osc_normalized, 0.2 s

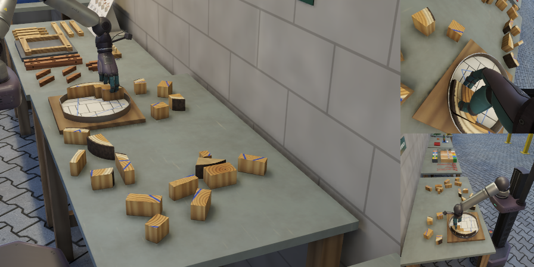R 543 156 79, 4 30 -95, -13 -94 -31, 41, tips 15 19 125, 24 74 125, 6 74 125, -10 43 56, -22 42 51. Base. Camera -169 -1870 892, 44 79 -44, 88 -48 1

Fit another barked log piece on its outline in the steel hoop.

[0.000, 0.000, 0.000, 0.000, 0.000, 0.000, 0.14, 0.000, 0.000, 0.000, 0.000, 0.000, 0.000, 0.000, 0.000, 0.000, 0.000, -0.001, 0.007, 0.000, -0.001, 0.010, 0.000, 0.000, 0.000]
